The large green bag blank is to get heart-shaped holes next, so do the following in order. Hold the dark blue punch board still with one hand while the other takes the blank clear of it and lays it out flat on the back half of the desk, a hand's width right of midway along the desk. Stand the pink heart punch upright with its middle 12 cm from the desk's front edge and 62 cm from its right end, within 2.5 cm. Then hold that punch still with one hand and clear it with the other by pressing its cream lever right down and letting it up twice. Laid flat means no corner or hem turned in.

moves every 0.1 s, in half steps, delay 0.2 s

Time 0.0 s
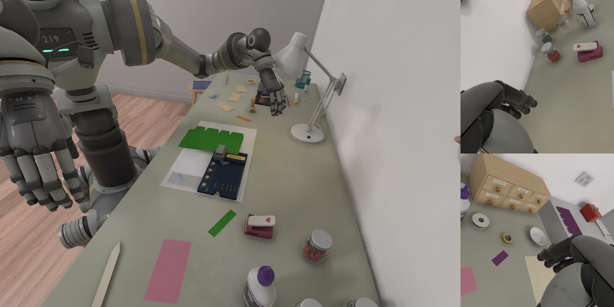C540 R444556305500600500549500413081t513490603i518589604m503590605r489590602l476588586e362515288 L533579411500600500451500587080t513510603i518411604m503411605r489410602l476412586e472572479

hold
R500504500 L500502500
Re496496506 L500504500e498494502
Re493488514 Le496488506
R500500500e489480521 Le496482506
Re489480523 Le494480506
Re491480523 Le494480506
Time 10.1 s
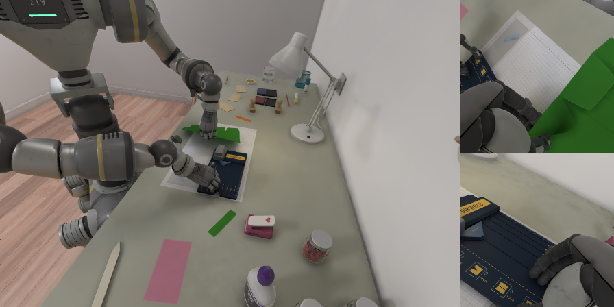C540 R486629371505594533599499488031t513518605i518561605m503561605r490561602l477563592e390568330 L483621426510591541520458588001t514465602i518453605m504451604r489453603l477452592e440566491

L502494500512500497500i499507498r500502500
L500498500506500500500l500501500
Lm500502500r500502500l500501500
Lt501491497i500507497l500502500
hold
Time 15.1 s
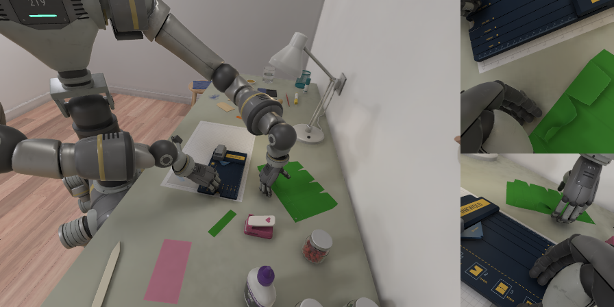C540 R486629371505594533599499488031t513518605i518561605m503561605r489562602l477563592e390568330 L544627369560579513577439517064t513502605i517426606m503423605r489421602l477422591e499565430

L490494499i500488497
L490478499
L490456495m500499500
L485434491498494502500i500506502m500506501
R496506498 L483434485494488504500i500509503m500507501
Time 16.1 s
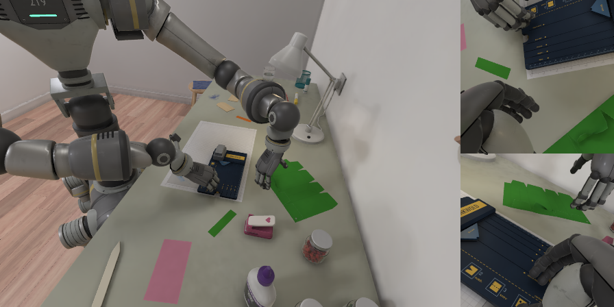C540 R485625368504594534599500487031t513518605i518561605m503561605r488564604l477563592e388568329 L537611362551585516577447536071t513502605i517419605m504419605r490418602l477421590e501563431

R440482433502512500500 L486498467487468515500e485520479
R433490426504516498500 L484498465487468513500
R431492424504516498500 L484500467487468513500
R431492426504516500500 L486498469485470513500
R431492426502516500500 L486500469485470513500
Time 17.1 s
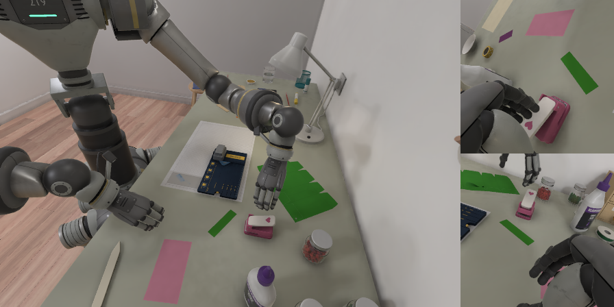C540 R452616329515592536592500462031t513518605i518561605m503561605r489562602l477563592e350561309 L528610344517598512548481586070t513502605i517420605m504419605r490418602l477421590e493571422

R431492426502516498500 L486500471487470513500
R431494426504516500500 L486498473487474513500
R434494430504514500500 L489498477489478511500
R442494435502514500500 L493500484492484506500
R453494447500512500500 L495502490496490504500
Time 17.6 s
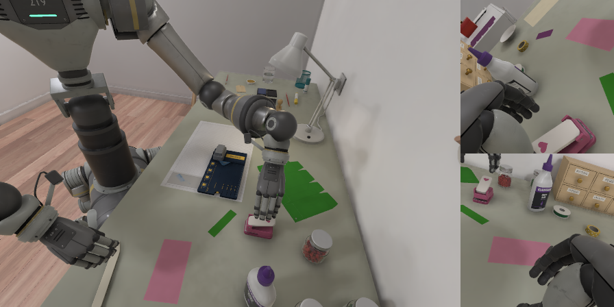C540 R434613307522591535585500448031t513518605i518561605m503561605r489562602l477563592e330553306 L524610335502600502524497597070t513502605i517420605m504419605r490418602l477421590e488576419

R468496464500508500500
R481500479502504500500
R491500490
hold
hold
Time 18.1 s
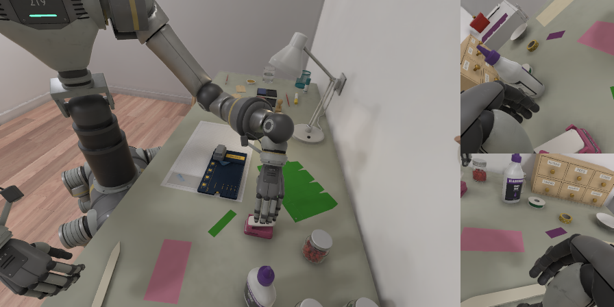C540 R425612297525591534581500441031t513518605i518561605m503561605r489562602l477563592e321548306 L523610333500600500518500598070t513502605i517420605m504419605r490418602l477421590e487578419

L507500510504504498500
L511500519508510496500
R500500500 L518500529510516495500
L522502539514520493500
L527502548517522491500
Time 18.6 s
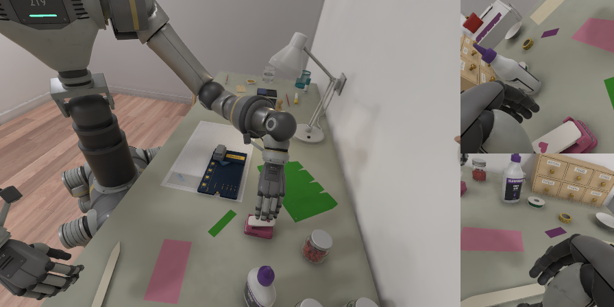C540 R425612296525591534581500441031t513518605i518561605m503561605r489562602l477563592e321548306 L525610336502600503523496597070t513502605i517420605m504419605r490418602l477421590e488577419

L531502552519526491500
L531502552519528491500
L531502552519526491500
L531502554519526491500
L531502554519526491500
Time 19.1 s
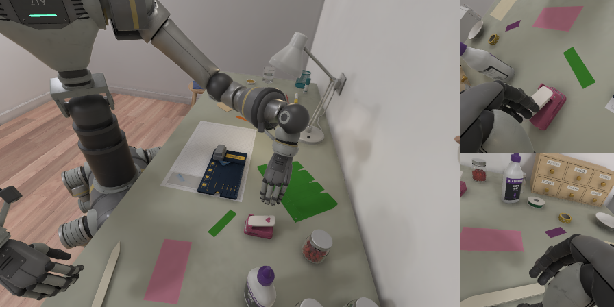C540 R424612296525591534581500441031t513518605i518561605m503561605r489562602l477563592e321548306 L533610350512597519544478587070t513502605i517420605m504419605r490418602l477421590e494570423

L531504552519526489500
L531502552519526489500
L531502554519526491500
L531502554519528491500
L529504554519526491500
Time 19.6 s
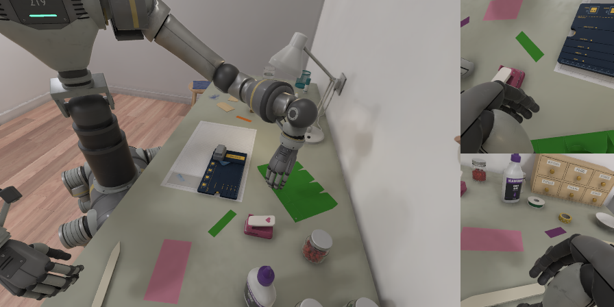C540 R424612296525591534581500441031t513518605i518561605m503561605r489562602l477563592e321548306 L542611366528591531560458568070t513502605i517420605m504419605r490418602l477421590e500564428

L527508550519524491500
L522524541516520493500
L516540527510514495500
L509540515506508498500
L504532506
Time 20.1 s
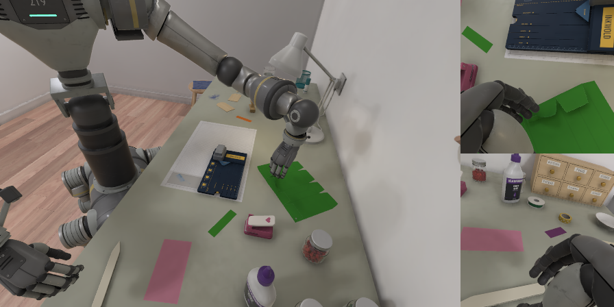C540 R424612296525591534581500441031t513518605i518561605m503561605r489562602l477563592e321548306 L549614379542583538570444545070t513502605i517420605m504419605r490418602l477421590e502560432

L500518500
hold
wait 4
L500498500
hold
hold
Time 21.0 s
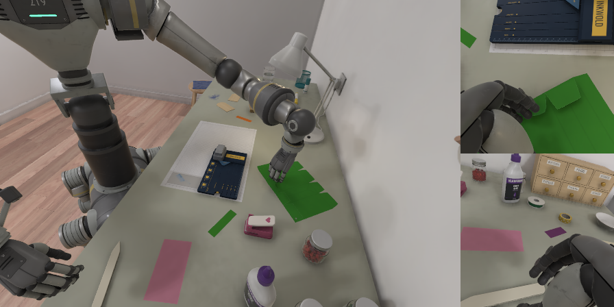C540 R424612296525591534581500441031t513518605i518561605m503561605r489562602l477563592e321548306 L550620381543582538570443543070t513502605i517420605m504419605r490418602l477421590e501561431

hold
L500510500
L500520500
L500524500
L500522500
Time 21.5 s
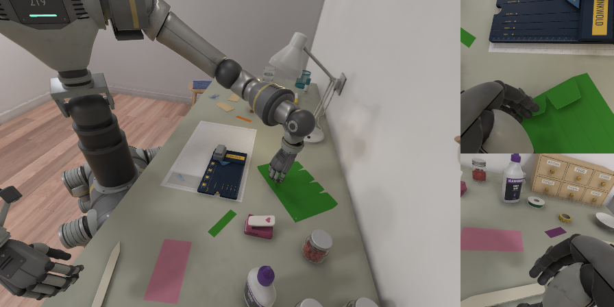C540 R424612296525591534581500441031t513518605i518561605m503561605r489562602l477563592e321548306 L550621381543582538570443543070t513502605i517420605m504419605r490418602l477421590e501562431

L500520500
L500520500
hold
L500512502m500494500
Lm500493500r499499501
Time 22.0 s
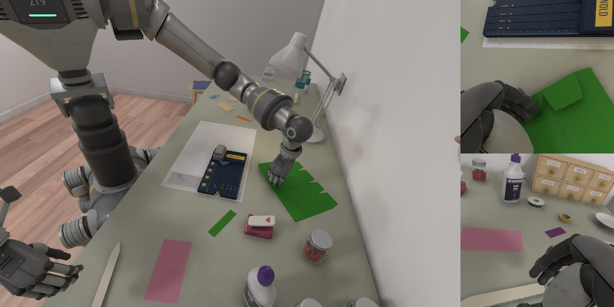C540 R424612296525591534581500441031t513518605i518561605m503561605r489562602l477563592e321548306 L550626380543582538570443543067t513502605i517420605m504424605r490420602l477421590e500563429

L500506504m500492501
L500490504m500491501
L500470502m500490501
L498448498500498498500
L495434490498496500500m500501500
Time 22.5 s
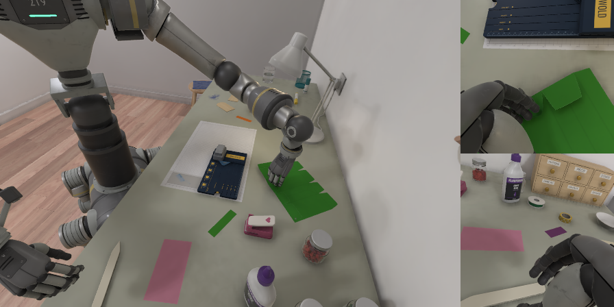C540 R425612296525591534581500441031t513518605i518561605m503561605r489562602l477563592e321548306 L550624381543582538570444543071t513502605i517420605m503418606r489419603l477421590e500563430

L484444475492488504500m500504500
L478460459486480507500m500504500
R500502500 L471478448483474509500
L467492444479472511500
L466498442479472511500
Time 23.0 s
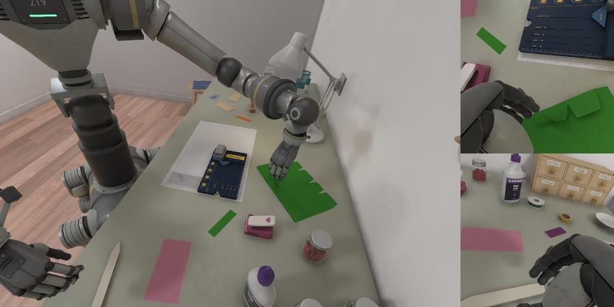C540 R424612296525591534581500441031t513518605i518561605m503561605r489562602l477563592e321548306 L546611374536586536566449555071t513502605i517420605m503418606r489419603l477420590e502560431

L466498442479470511500
L466498440479470511500e477528479
L464500442479472511500
L466498442479472509500
L466498442479470509500
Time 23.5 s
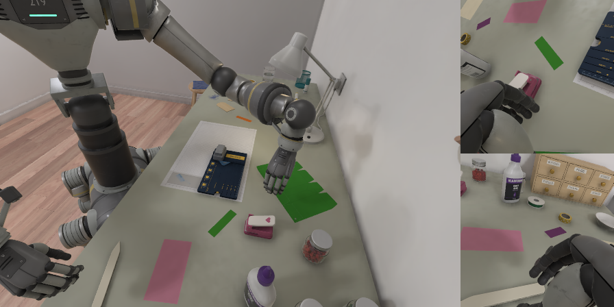C540 R424612296525591534581500441031t513518605i518561605m503561605r489562602l477563592e321548306 L536610357518595525551470580070t513502605i517420605m503419606r489419603l477420590e498566426

L464500442479470511500
L465500444481472511500
L469498450481474509500
L473498456482478507500
L480500467488484505500
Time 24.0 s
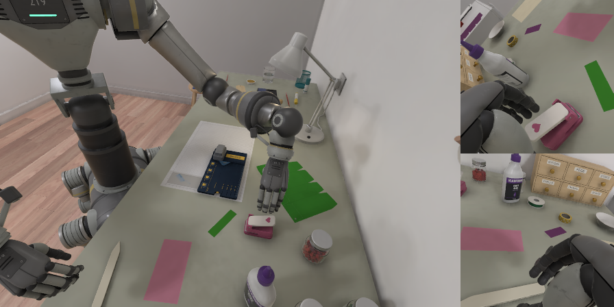C540 R424612296525591534581500441031t513518605i518561605m503561605r489562602l477563592e321548306 L527610340504600508529491595070t513502605i517420605m503419606r489419603l477420590e491574421

L487500479492490504500
L493500490496494502500
hold
hold
hold
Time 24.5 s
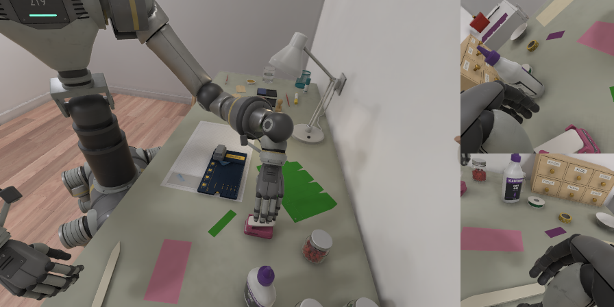C540 R424612296525591534581500441031t513518605i518561605m503561605r489562602l477563592e321548306 L523610333500600500517500598070t513502605i517420605m503419606r489419603l477420590e487578419

Rt500497500i500503500m500503500r500503500l500504500 L504516496
Rt500493500i500507500m500507500r500507500l500507500 L506532494500502500500
Rt500490500i500510500m500510500r500510500l500510500 L506544492
Rt500489500i500511500m500511500r500511500l501508500 L505550490
Rt500489500i500511500m500511500r500511500l501507499 L504546492
Rt500491500i500509500m500509500r500508500l500507497 L504538496
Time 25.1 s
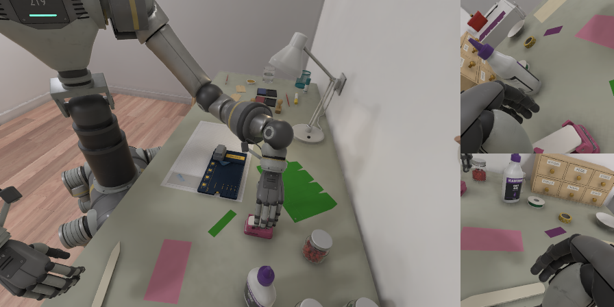C540 R424612296525591534581500441043t513512605i518567605m503567605r489568603l477570592e321548306 L524616332500600500518500598070t513502605i517420605m503419606r489419603l477420590e486578417

Ri500505500 L502534498
L500532500
L500528500
L500524500500502500500
hold
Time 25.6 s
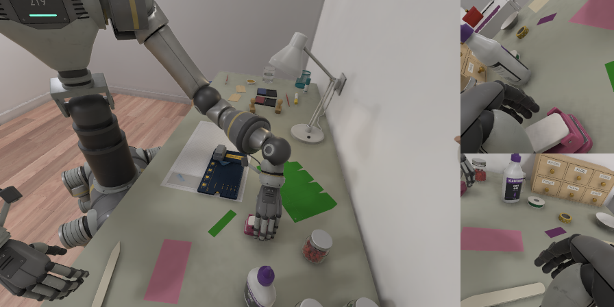C540 R424612296525591534581500441067t513499605i518579605m503580605r489579603l477580589e321548306 L525626331500600500518500598070t513502605i517420605m503419606r489419603l477420590e484579414

L500504500
hold
hold
Li500503501m500501500l500502501
Lt500496500i500506501m500504500r500504500l500505502
Li500505500
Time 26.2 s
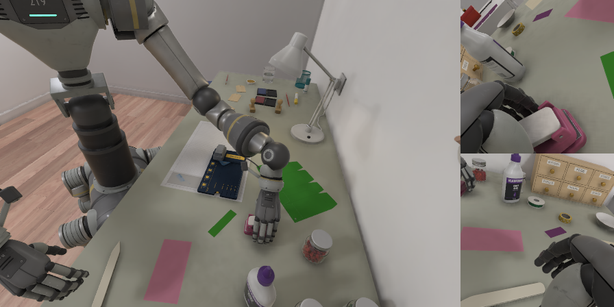C540 R424612296525591534581500441068t513499605i518579605m503580605r489579603l477581589e321548306 L525630331500600500519500598070t513502605i517420605m503419606r489419603l477420590e483579414

Lm500504500l500505501
Lt500497500i500502500m500505500r500504500l500505500
Lt500497500i500504500l500504500
Lt500497500m500505500r500504500l500504500
Lt500497500i500504500m500505500r500504500l500505500
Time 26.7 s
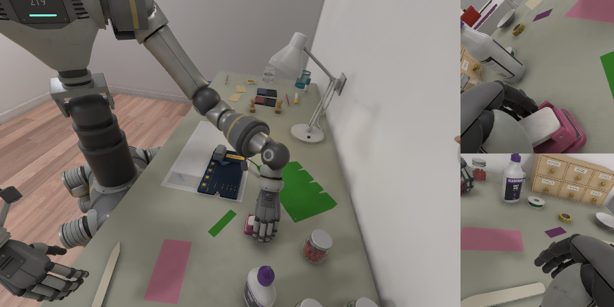C540 R424612296525591534581500441068t513499605i518579605m503580605r489579603l477581589e321548306 L525630331500600500519500598059t513497605i517426606m503425606r489424603l477429592e483579414

Lt500497500i500504500m500505500r500504500
Lt500497500i500504500m500505500r500505500l500504500
Lt500497500i500504500m500506500r500505500l500505500
Lt500497500i500505500m500506500r500505500
Lt500496500i500505500m500506500r500505500l500504500
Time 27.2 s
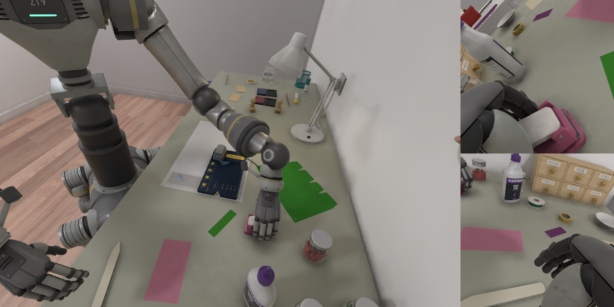C540 R424612296525591534581500441068t513499605i518579605m503580605r489579603l477581589e321548306 L525630331500600500519500598048t513493605i517433606m504433606r489431603l477435592e483579414

Lt500496500i500506500m500506500r500505500l500505500
Lt500496500i500506500m500506500r500506500l500505500
Lt500499499i500501499m500502499r500506499l500503500
Lt500486498i500506498m500503498r500507499
Lt501473495i500511497m500505498
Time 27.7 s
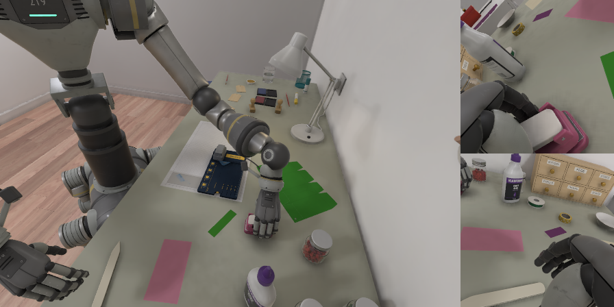C540 R424612296525591534581500441068t513499605i518579605m503580605r489579603l477581589e321548306 L525630331500600500519500598039t513491605i517439606m503440606r489439603l477442592e483579414

Lt502466491i500515496m500508497r501504499
Ll500502500
L500496500t501467490i500518495m500510497r501505499
L500480500t500468491l500503500
L500464500500498500500
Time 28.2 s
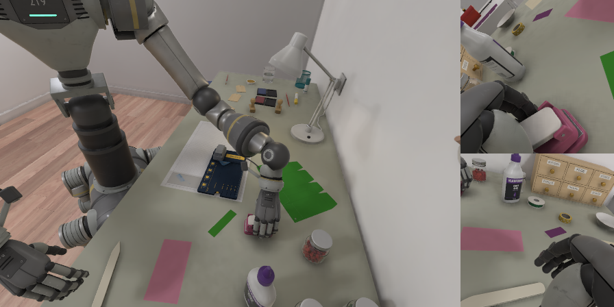C540 R424612296525591534581500441068t513499605i518579605m503580605r489579603l477581589e321548306 L525630331500600500519500598036t515488604i517439605m503440605r490441602l477443592e483579414

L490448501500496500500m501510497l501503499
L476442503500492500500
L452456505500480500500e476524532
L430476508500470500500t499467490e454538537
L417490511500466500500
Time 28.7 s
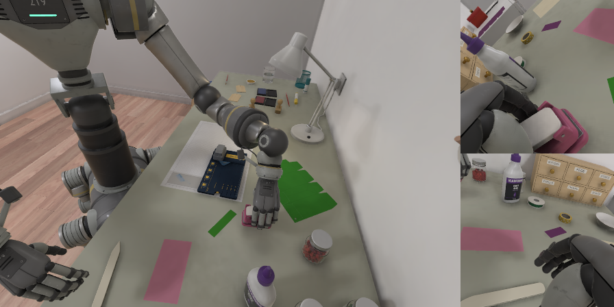C540 R424612296525591534581500441068t513499605i518579605m503580605r489579603l477581589e321548306 L521618331500600500514500599036t515488605i518440605m504440605r490441602l477446591e484580417

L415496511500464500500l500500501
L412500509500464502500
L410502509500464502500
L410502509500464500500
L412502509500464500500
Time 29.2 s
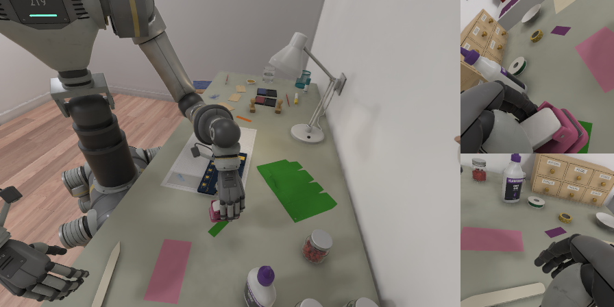C540 R424612296525591534581500441068t513499605i518579605m503580605r489579603l477581589e321548306 L498616334500600500480500598036t514488605i518440605m504440606r490441603l477446592e468590426

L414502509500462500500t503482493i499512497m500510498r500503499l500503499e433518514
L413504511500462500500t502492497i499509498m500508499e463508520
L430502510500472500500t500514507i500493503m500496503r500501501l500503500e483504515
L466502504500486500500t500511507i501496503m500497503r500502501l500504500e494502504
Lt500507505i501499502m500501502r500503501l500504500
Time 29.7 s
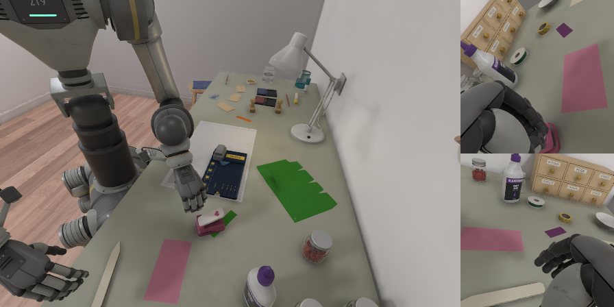C540 R424612296525591534581500441068t513499605i518579605m503580605r489579603l477581589e321548306 L474617336500600500448500585000t513460598i517454603m504455602r490447601l477448591e450596430

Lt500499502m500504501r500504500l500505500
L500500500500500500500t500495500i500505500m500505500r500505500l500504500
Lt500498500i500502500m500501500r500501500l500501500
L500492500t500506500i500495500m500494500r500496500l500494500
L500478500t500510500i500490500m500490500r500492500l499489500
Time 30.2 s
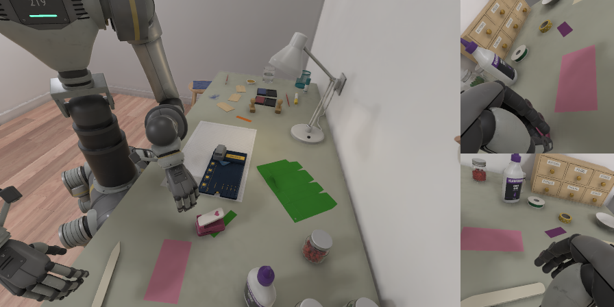C540 R424612296525591534581500441068t513499605i518579605m503580605r489579603l477581589e321548306 L471617336500600500445501583000t513467604i518454605m504455605r490452602l477454592e449596431

L500472500t500512500i500488500m500490500r500490500l500490500
L500476500t500512500i500488500m500489500r500489500l500491500
L500484500t500512500i500489500m500488500r500491500l500488500
Lt500512500i500489500m500487500r500490500l500486500
Lt500512500i500489500m500488500r500489500l500486500
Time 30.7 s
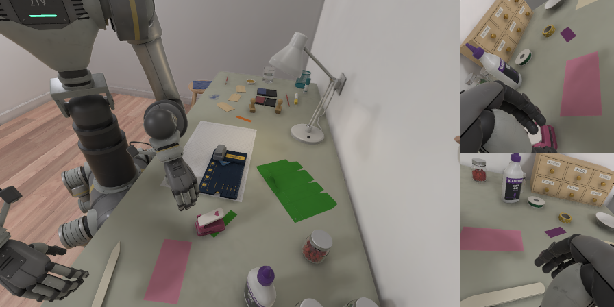C540 R424612296525591534581500441068t513499605i518579605m503580605r489579603l477581589e321548306 L471611336501600500445501583028t513481605i518440605m504441605r490439602l477441592e450596429

Lt500511500i500489500m500489500r500488500l500488499
Lt500511500i500489500m500489500r500488500l500491497
Lt500508500m500492500l500494498
Li500496500
hold
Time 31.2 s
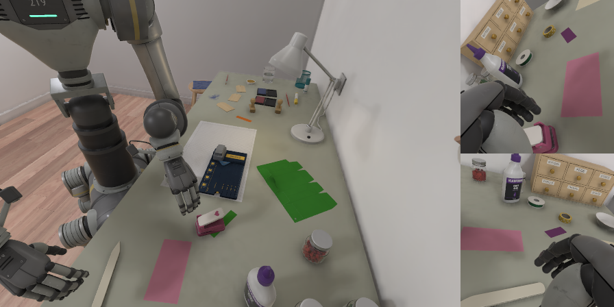C540 R424612296525591534581500441068t513499605i518579605m503580605r489579603l477581589e321548306 L471611336500600500445501583064t512499605i518422606m504422605r490422602l477422591e450596429

hold
hold
L510498499500502500500
L524498499500504500500
L542498495500508500500
L560496492500512500500
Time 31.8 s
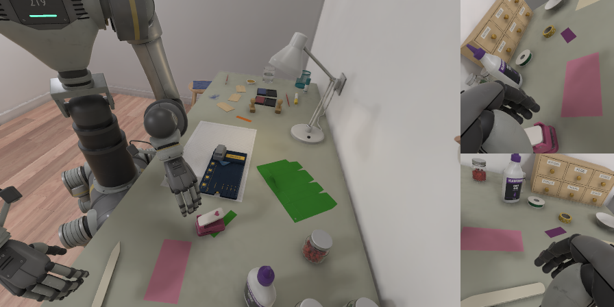C540 R424612296525591534581500441068t513499605i518579605m503580605r489579603l477581589e321548306 L472611336500600500445501584069t512502605i518419606m504420605r490419602l477419589e450596429

L564506492500514502500
L558522491500512502500
L542536491
L524546493500502498500
L510548493
